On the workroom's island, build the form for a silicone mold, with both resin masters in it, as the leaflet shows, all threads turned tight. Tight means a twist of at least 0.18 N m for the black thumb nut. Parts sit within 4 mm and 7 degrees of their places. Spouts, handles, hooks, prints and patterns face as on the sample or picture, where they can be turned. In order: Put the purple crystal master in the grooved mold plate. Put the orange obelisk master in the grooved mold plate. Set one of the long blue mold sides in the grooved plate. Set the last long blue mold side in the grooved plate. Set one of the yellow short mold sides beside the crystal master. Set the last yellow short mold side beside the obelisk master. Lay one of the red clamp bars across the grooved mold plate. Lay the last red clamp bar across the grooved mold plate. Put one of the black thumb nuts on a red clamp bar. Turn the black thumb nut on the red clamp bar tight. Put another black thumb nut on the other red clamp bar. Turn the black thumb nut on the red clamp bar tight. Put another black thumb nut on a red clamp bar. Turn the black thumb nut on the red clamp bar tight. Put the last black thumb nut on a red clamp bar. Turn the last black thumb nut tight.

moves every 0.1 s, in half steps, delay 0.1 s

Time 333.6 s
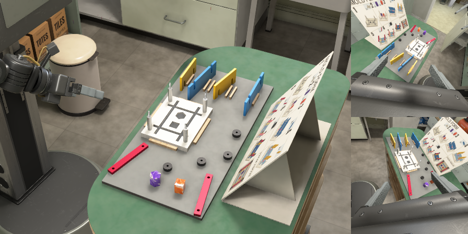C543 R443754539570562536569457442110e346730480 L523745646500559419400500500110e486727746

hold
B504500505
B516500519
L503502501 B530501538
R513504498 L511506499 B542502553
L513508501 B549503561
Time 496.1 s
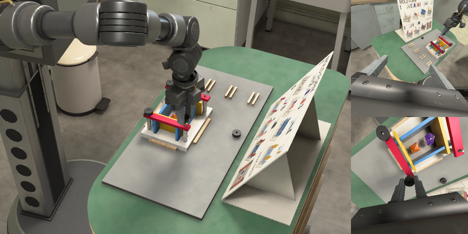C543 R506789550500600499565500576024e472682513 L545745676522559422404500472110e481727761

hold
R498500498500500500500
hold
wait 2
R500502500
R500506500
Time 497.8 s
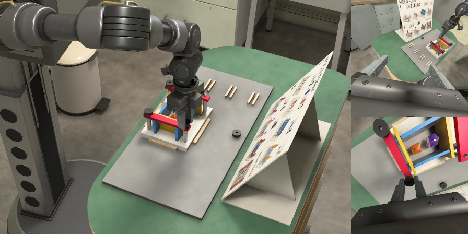C543 R506793550500600500561500579024e473686513 L544745676522559422404500472110e481727761

R498502500500578500500e501510496
R498500500500602500500
R498500500500618500500
R500500500500620500500
R500500500500620500500
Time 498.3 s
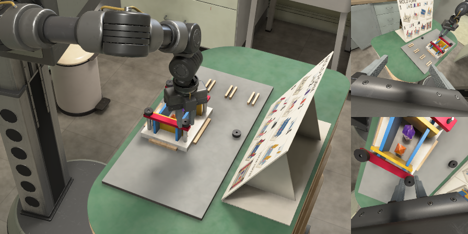C543 R506793550500600500598500521024e473689511 L545745676522559422404500472110e481727761

R500500500500618500500
R500500500500618500500e498516490
R500500500500620500500
R500500500500620500500
R500500500500618500500
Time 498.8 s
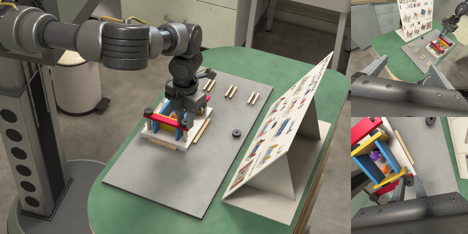C543 R506793550500600500567500426024e473694508 L545745676522559422404500472110e481727761

R500500500500618500500e502516498
R500500500500620500500
R500500500500620500500
R500500500500620500500
R500500500500618500500e500496502
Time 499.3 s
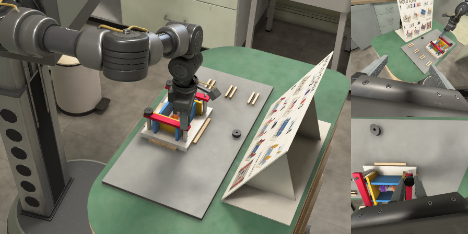C543 R506793550500600500469500405024e473699506 L545745676522559422404500472110e481727761

R500500500500618500500
R500500500500620500500e500500500
R500500498500620500500e500500500
R500500498500618500500e500494502
R500500498500618500500
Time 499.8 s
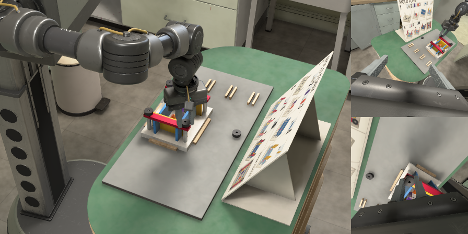C543 R506793550500600500402500479024e473700506 L545745676522559422404500472110e481727761

R500500498500618500500e500498502
R500500498500620500500e501492504
R500500498500620500500
R500500498500618500500e500506498
R500500498500618500500e500496502
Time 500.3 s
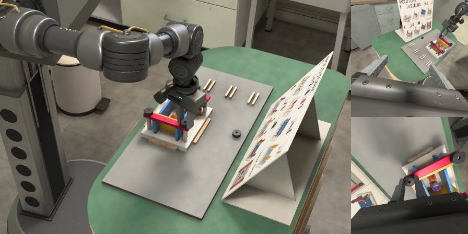C543 R506793550500600500433500574024e473699506 L545745676522559422404500472110e481727761

R498500498500614500500
R498500500500592500500
R498500500500566500510e500504498
R498500500500534500500
hold
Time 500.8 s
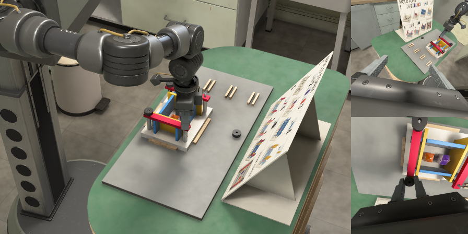C543 R506793550500600500512500599027e473700506 L545745676522559422404500472110e481727761

R500500500
R502500500500494500500
R500500500500464500500
R500500500500428500500
R498500500500402500500
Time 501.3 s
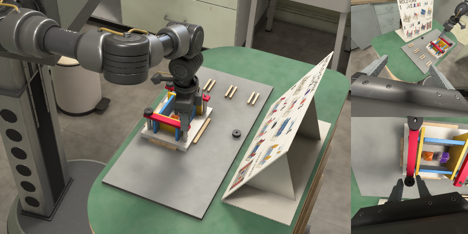C543 R506793550500600500508500600034e473700506 L545745676522559422404500472110e481727761

R500498500500388500500e501480508
R500498500500382500500
R500500500500380500500
R498502500500382500500e502482512
R500500498500382500500
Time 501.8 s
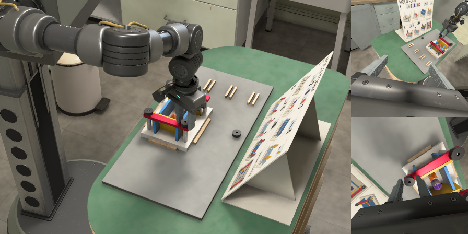C543 R506793550500600500423500564034e473696507 L545745676522559422404500472110e481727761

R500498500500380500500
R500498500500380500500e503480514
R500500500500382500500
R500500500500382500500
R498500500500380500500e500476512
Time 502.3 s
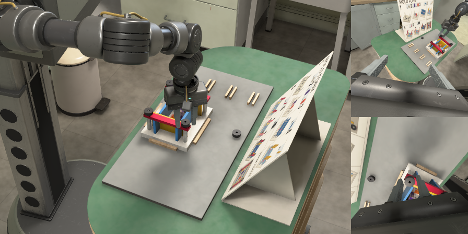C543 R506793550500600500406500466034e473691510 L545745676522559422404500472110e481727761

R500498498500380500500e502486512
R500500500500382500500e500498502
R500500500500382500500
R500500498500380500500e500502498
R500498500500382500500
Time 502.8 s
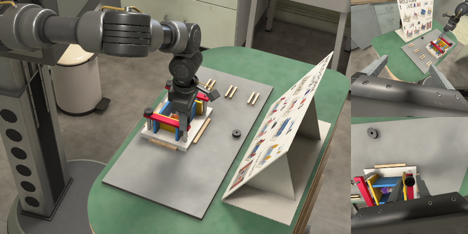C543 R506793550500600500482500402034e473688512 L545745676522559422404500472110e481727761

R500500500500382500500e500498500
R500500500500380500500e500504498
R500500500500380500500
R500500500500382500500e500502498
R500500500500382500500
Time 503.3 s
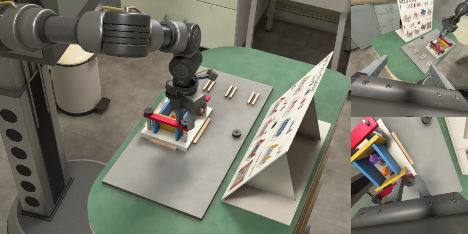C543 R506793550500600500576500436034e473688512 L545745676522559422404500472110e481727761

R500500500500380502500
R500500500500380500500e500504498
R500498500500382500500
R498500498500382500500
R500498498500386500500
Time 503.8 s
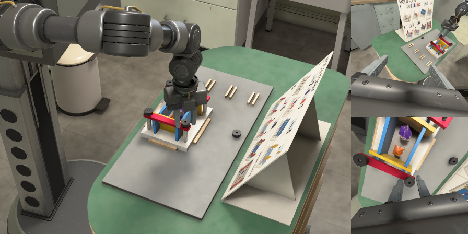C543 R506793551500600500594500534034e473688512 L545745676522559422404500472110e481727761

R498500500500408500500
R500500500500436500500
R500500500500466500500
hold
hold
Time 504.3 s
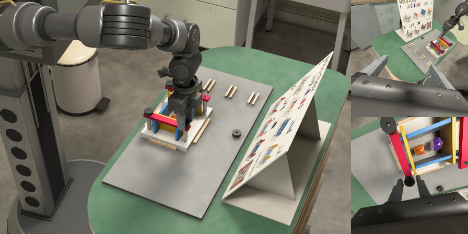C543 R506793550500600500550500587034e473685514 L545745676522559422404500472110e481727761

hold
R500500500500500500488
hold
hold
hold
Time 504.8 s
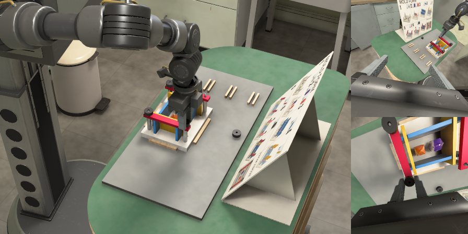C543 R506793550500600500549500587025e473685514 L545745676522559422404500472110e481727761

R500500500500520500500
R500500500500554500496
R500500500500588500500
R500500500500608500500
R500500500500616500500
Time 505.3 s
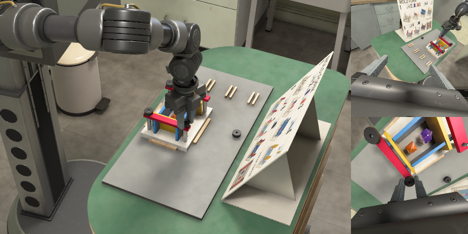C543 R506793550500600500581500558025e473687512 L545745676522559422404500472110e481727761

R500500500500618500500
R500500500500618500500e501518492
R500500500500618500500
R500500500500620500500
R500500500500618500500
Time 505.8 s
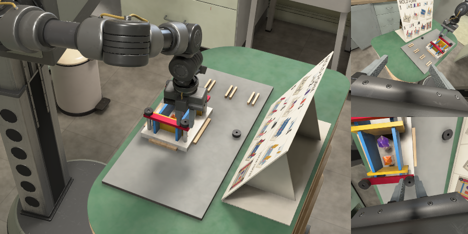C543 R506793550500600500591500459025e473692509 L545745676522559422404500472110e481727761

R500500500500618500500e499516492
R500500500500618500500
R500500500500620500500
R500500500500620498500
R500500500500620498500
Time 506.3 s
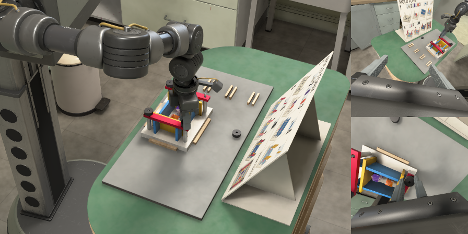C543 R506793550500600500511500401025e473697507 L545745676522559422404500472110e481727761

R500500500500620500500e499512494
R500500500500618500500e500492502
R500500500500618500500
R500500500500618500500
R500500500500620500500e500498502
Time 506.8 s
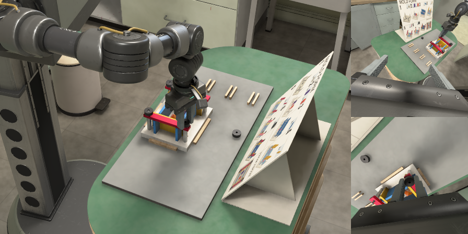C543 R506793550500600500419500441025e473699506 L545745676522559422404500472110e481727761

R500500500500618500500e501488506
R500500500500618500500
R500500500500618500500e500500500
R500500500500620500500e500492502
R500500500500620500500
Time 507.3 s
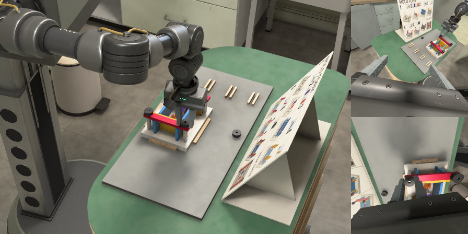C543 R506793550500600500408500539025e473700506 L545745676522559422404500472110e481727761

R500500500500620500500e500504498
R500500500500620500500e500496502
R500500500500620500500
R500500500500604500500
R500500500500578500500
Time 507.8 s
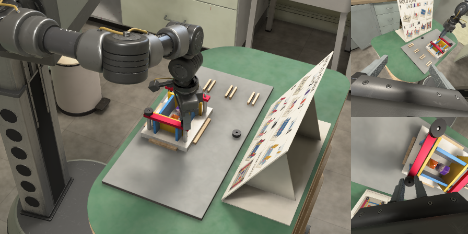C543 R506793550500600500488500599025e473700506 L545745676522559422404500472110e481727761

R500500500500548500510
R500500500500522500509
hold
hold
hold
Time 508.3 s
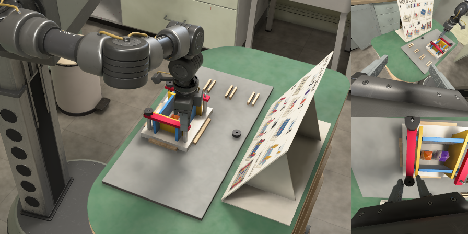C543 R506793550500600500518500598034e472702505 L545745676522559422404500472110e481727761

hold
R498500500500480500500e501490504
R498500500500446500500
R500498500500414500500
R500498500500394500500
R500500498500384500500e502478510
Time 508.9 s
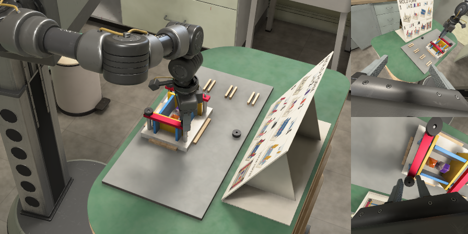C543 R506793551500600500475500597034e473700506 L545745676522559422404500472110e481727761

R500500498500380500500
R500500500500382500500
R498500500500382500500e502480510
R500500500500382500500
R500498500500380500500
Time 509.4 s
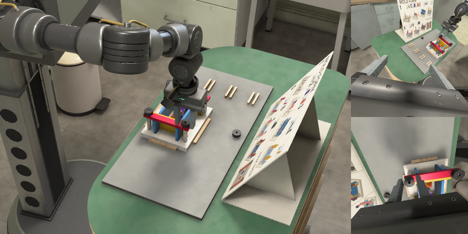C543 R506794550500600500404500528034e473695508 L545745676522559422404500472110e481727761

R500500500500382500500e502480512
R500500498500382500500
R500500500500380500500
R498500500500382500500e501478514
R500498500500380500500e499484508
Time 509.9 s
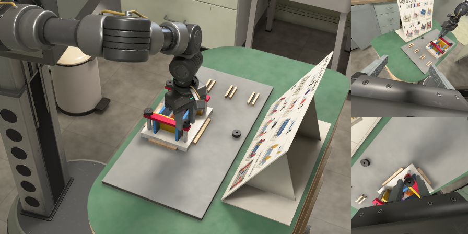C543 R506794550500600500428500431034e473690511 L545745676522559422404500472110e481727761

R500498500500380500500e500498502
R500500500500382500500
R500500498500382500500e500502498
R500500500500382500500
R500500500500382500500
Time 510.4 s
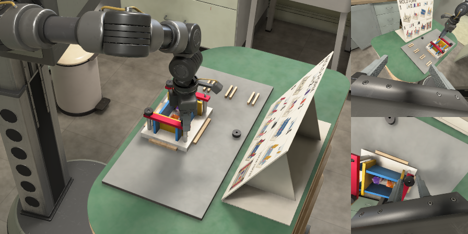C543 R506793550500600499524500403034e473688512 L545745676522559422404500472110e481727761

R500500500500380500500e499504496
R500498500500382500500
R500500498500382502500e500502498
R500500498500382502500e500502498
R500500500500380500500
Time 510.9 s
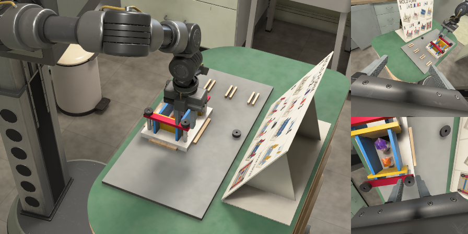C543 R506793550500600499596500472034e473688512 L545745676522559422404500472110e481727761

R500500500500380500500e500502498
R498500500500380500500
R500500500500382500500
R500500500500396500500
R500500500500420500500
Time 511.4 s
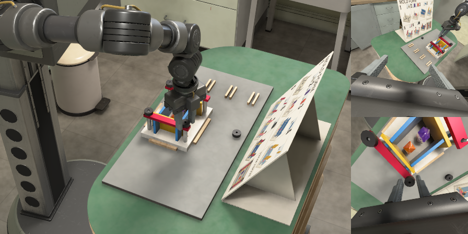C543 R506794550500600500573500568034e473688512 L545745676522559422404500472110e481727761

R498500500500452502500
hold
R500500500500494500500
hold
hold
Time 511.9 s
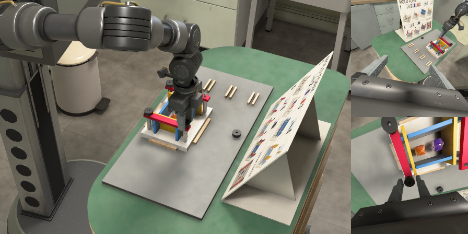C543 R506794550500600500549500587034e474686513 L545745676522559422404500472110e481727761

R500498500500502500488
hold
hold
hold
R500500500500506500500
R500500500500536500500
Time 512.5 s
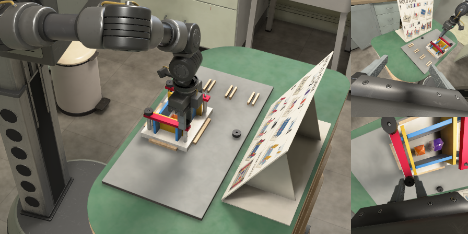C543 R506793550500600500550500587025e474686514 L545745676522559422404500472110e481727761

R500500500500570500495
R500500500500598500500
R500500500500610500500
R500500500500616500500
R500500500500620500500
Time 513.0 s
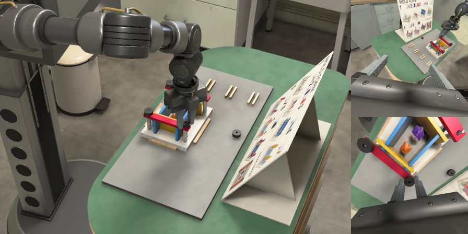C543 R506793550500600500591500542025e473689511 L545745676522559422404500472110e481727761

R500500500500618498500e498516490
R500500500500620498500
R500500500500618498500
R500500500500620498500
R500500500500620498500
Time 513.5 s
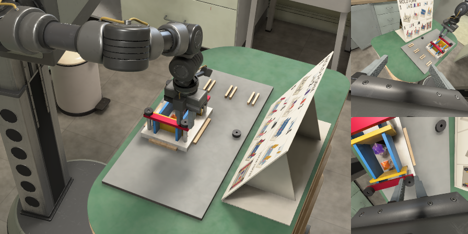C543 R506793550500600500581500442025e473695508 L545745676522559422404500472110e481727761

R500500500500618498500e499512494
R500500500500620500500
R500500500498618500500
R500500500498620500500e502514498
R500500500498620500500e503498506
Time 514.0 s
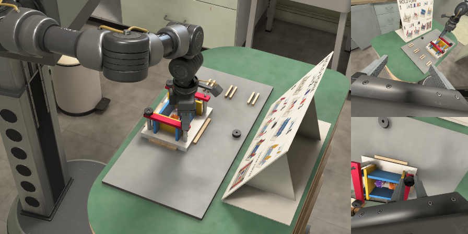C543 R506793550500600500490500400025e473699506 L545745676522559422404500472110e481727761

R500500500498618500500
R500500500498618500500e500504498
R500500500498618500500e503494506
R500500500498618500500e503492506
R500500500498620500500
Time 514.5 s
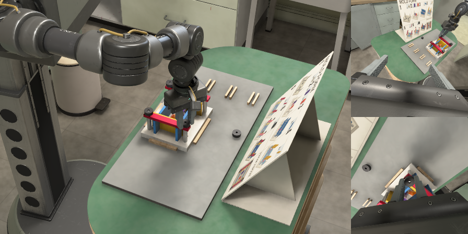C543 R506794550500600500409500458025e473700506 L545745676522559422404500472110e481727761

R500500500500620500500e500498502
R500500500500618500500e501492504
R500500500500620500500
R500500500500620500500e500502498
R500500500500620500500e500494502
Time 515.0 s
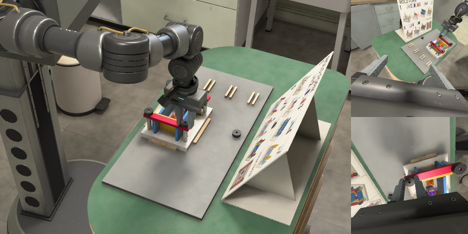C543 R506794550500600500418500558025e473700506 L545745676522559422404500472110e481727761

R500500500500620500500
R500500500500616500500
R500500500500592500500e499512494
R500500500500564500510
R500500500500532500509
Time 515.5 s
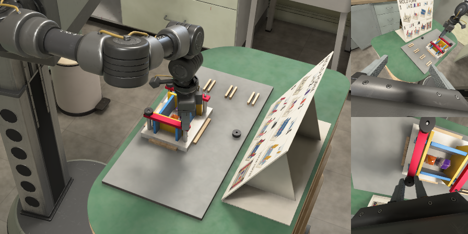C543 R506794550500600500503500600025e473702505 L545745676522559422404500472110e481727761

R500500500500512500500
hold
R500500500500494500500
R498500500500464500500
R498500500500428500500
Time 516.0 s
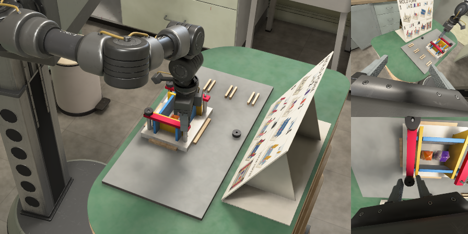C543 R506794550500600500517500599034e473702505 L545745676522559422404500472110e481727761

R500500500500400500500e501482506
R500500500500386500500
R500500500500382500500
R500500498500380500500e502482510
R500500498500380500500
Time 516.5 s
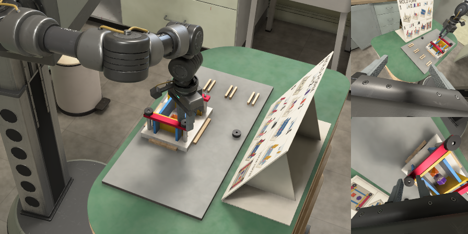C543 R506794551500600500439500579034e473699506 L545745676522559422404500472110e481727761

R500498498500382500500
R498500500500382500500e502478512
R500500500500382500500
R500498500500382500500
R500500500500380500500
